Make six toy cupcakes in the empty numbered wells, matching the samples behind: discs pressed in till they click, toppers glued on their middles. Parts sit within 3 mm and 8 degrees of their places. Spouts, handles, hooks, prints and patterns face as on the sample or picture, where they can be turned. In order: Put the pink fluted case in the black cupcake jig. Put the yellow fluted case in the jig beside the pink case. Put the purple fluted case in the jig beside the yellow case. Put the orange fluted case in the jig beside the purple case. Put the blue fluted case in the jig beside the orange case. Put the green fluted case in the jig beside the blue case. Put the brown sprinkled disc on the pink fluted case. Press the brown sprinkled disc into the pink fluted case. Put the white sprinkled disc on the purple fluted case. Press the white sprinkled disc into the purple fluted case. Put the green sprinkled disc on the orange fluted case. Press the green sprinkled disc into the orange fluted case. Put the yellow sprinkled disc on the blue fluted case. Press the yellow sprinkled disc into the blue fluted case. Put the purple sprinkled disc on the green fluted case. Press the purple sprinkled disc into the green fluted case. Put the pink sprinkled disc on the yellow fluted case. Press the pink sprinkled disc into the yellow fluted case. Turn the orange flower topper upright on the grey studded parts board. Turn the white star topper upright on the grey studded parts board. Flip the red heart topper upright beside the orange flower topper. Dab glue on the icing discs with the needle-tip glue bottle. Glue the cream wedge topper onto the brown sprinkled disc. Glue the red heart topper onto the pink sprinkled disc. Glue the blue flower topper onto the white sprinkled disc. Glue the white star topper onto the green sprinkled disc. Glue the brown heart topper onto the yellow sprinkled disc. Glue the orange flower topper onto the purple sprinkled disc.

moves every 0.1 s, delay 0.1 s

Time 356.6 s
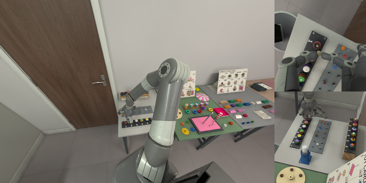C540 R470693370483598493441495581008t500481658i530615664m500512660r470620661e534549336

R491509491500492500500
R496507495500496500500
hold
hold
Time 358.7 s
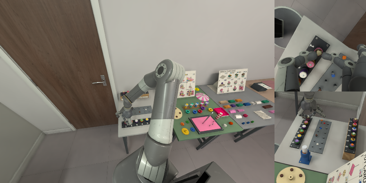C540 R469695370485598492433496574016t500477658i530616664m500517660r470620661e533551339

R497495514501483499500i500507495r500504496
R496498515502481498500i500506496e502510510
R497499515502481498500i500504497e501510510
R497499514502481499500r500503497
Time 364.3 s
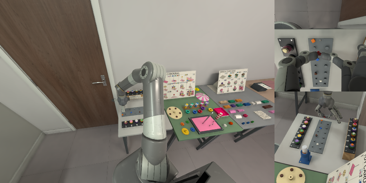C540 R463689401500600500503500600007t500481658i530616664m500511660r470616664e515556346

R515500476500519500500
R519500469501517500500
R521500468500518500500
R522500467500519500500
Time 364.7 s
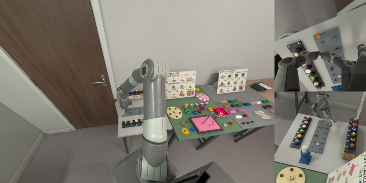C540 R472689387500600500535500594007t500481658i530616664m500511660r470616664e516548338

R522501467500519500500e506484479
R522504467499518500500
R520508470499517500500
R514513479499512500500
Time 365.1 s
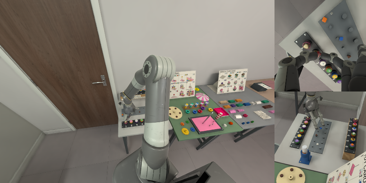C540 R481692373500600500559500581007t500481658i530616664m500511660r470616664e517542329

R507515488500506500500
R503510496
R501503499
hold
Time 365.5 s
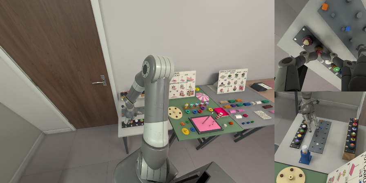C540 R483695371500600500561500579007t500481658i530616664m500511660r470616664e516543330

hold
R501502499
R502504498499501500500
R501504499
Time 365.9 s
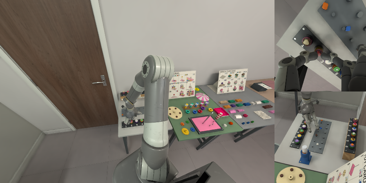C540 R483696371500600500562500579007t500481658i530616664m500511660r470616664e516543331

R500503500
hold
hold
hold
hold
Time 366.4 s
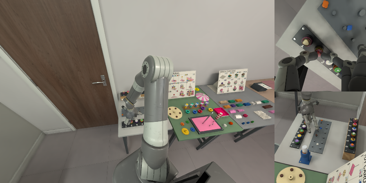C540 R483697371500600499562501579007t500481658i530616664m500511660r470616664e516543332

Rt500500499m500499500
R500501500t500501500m500499500
R500500500t500498500m500502500
R500498501500499500500t500497500m500503500
R500494502500496500500t500495500i500501500m500506500
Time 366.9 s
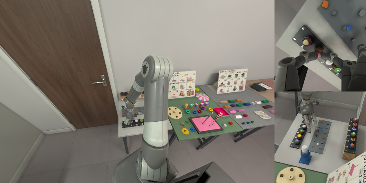C540 R483697371500600499561501579009t500480658i530616664m500513660r470616664e516543332

R500490504500493500500t500491500i500504497m500513500r500504497
R499492508501488500500t500494500i500506495m500511500r500506495
R499496510501484499500i500505496r500507495
R499498511500481499500r500505496
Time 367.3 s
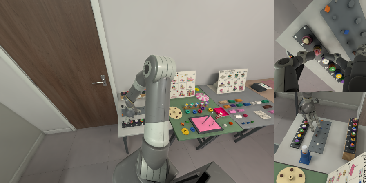C540 R483694375501600500543499590028t500473658i530620661m500524660r470623659e518543331

R499499512500481500500
R499499511500482500500i500503497r500501499
R499499511501482500500r500504497e509506507
R499500511501481500500e509506507
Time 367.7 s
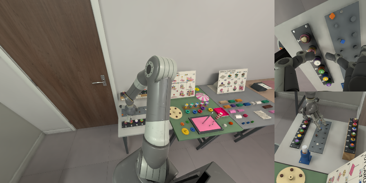C540 R482693379501600501519499598029t500472658i530624658m500525660r470623659e521545334

R499500511500481500500r500502498e507506506
R498500511500482500500e506506506
R499500511501482500500e507506506
R499500511501482500500
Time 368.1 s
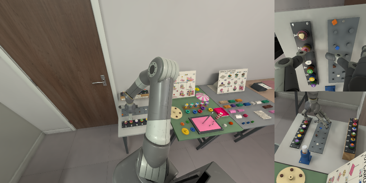C540 R482693384500600502490498600029t500472658i530624657m500525660r470625657e524548337

R499500511501482500500
R499500511500482500500
R499500511500481500500
R499500511501482501500
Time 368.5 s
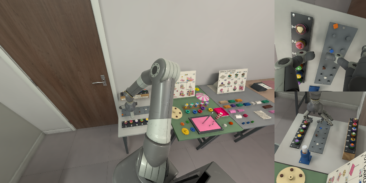C540 R481693390500600502459498591029t500472658i530625657m500525660r470625657e527550339

R499501511501482501500
R499501511501482500500
R499501511500482500500
R499502511500482500500
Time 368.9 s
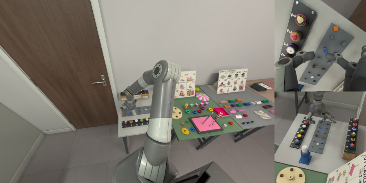C540 R481694394498600503438497578029t500472658i530625657m500525660r470625657e530554342

R499503511501482500500
R499505511501481501500e510512509
R499506511500482501500e510513510
R500510508500487500500e505512510
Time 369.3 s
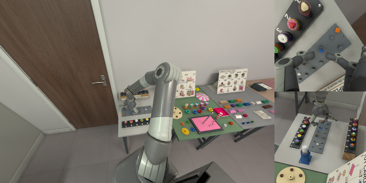C540 R480696399497600502418496558029t500472658i530625657m500525660r470625657e534559346

R499512506501491500500
R499508502
R500503500500499500500
hold
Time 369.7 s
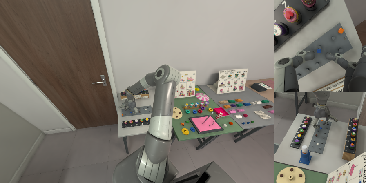C540 R480699400497600502414496551029t500472658i530625657m500525660r470625657e534562349

hold
R501505501t500504500m500496500
R501511501t500505500m500495500
R500512500500500501500t500505500m500495500
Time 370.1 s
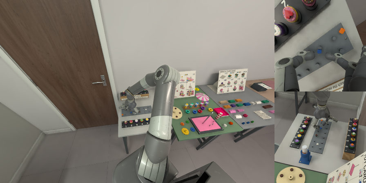C540 R480702400497600502414496551022t500476658i530625657m500522660r470625657e534563350

R500508500t500504500m500495500
Rt500503500m500495500
R500501500t500503500m500495500
Rt500503500m500495500
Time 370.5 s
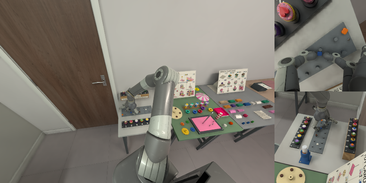C540 R480704400496600502414495551014t500479658i530625657m500516660r470625657e534564351

Rt500504500m500495500
Rt500504500m500495500
Rt500505499m500495500
Rt500505499m500495500
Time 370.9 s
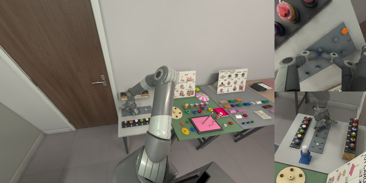C540 R480704400496600502414495551007t500482659i530625657m500512661r470625657e534564351

Rt500501498i500498502m500497498r500498502
R500499500i500495504r500495504
R500492500t500500498i500494505
R501482497i500494505r500496503
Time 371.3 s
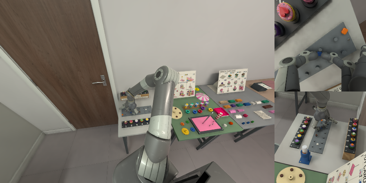C540 R480702400496600502414495551007t500481658i530620660m500512660r470620661e534564350

R506474487500502499500i500496503r500496503
R512472475499504499500
R517480465499505499500e508474471
R521492458498506498500e506478473
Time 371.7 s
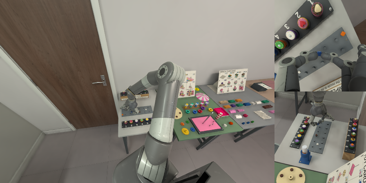C540 R485692391497600502416496555007t500481658i530616663m500512660r470617663e537553340

R521500456498506498500i500499501m500498499r500498501e502481476
R519504459498506498500e501484479
R514508470498505499500e500492490
R508510484e499499499
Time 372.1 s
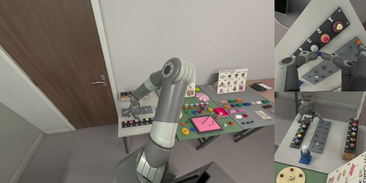C540 R494694373500600500422499562007t500481658i530616664m500512660r470615664e537546331

R503507494499501499500e499502503
hold
R500500499500500500500
hold
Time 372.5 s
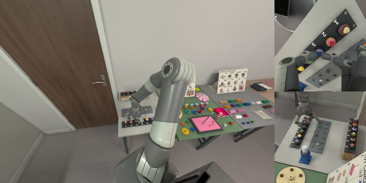C540 R494695372500600500422500563007t500481658i530615664m500512660r470615664e537546331

hold
R501502502
R501505503
R501505503
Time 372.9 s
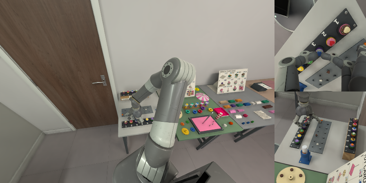C540 R494696372500600500422500563007t500481658i530615664m500512660r470615664e537547332

R501503501
hold
hold
hold
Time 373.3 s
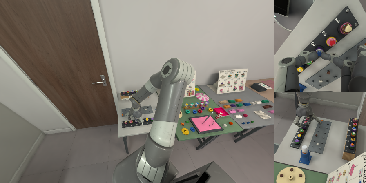C540 R495697373500600500422500563007t500481658i530615664m500512660r470615664e537548333

Rt500501500m500499499
R500501500t500501500m500499500
R500500500t500498500m500502500
R500497501500499500500t500497500m500503500
R503493504500497500500t500495500i500501500m500506500
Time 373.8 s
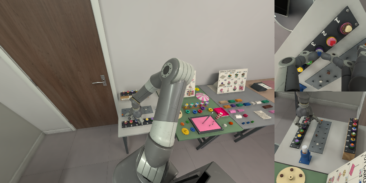C540 R495697373500600500422500562008t500481658i530615664m500512660r470615664e537547333

R507490510500495500500t500489500i500505496m500514500r500505497
R516492522500490501500t500492500i500506495m500512500r500507495
R523496534500484501500t500495500i500506495r500507495
R527499538501481501500i500505496r500505496
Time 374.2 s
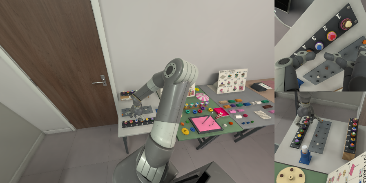C540 R500693380499600500415499552029t500472658i530620661m500524660r470620661e544549333

R527500538501481501500i500503497
R527499538501481501500e526521509
R527500538501481501500i500501499
R527504538501481501500i500505496
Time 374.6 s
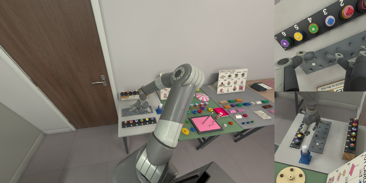C540 R511693397497600500403497525032t500471658i530621660m500526660r470624657e555558336

R524507535500482501500i500505496
R517513524500488500500i500502498
R509516513501494500500
R503510504i500501499
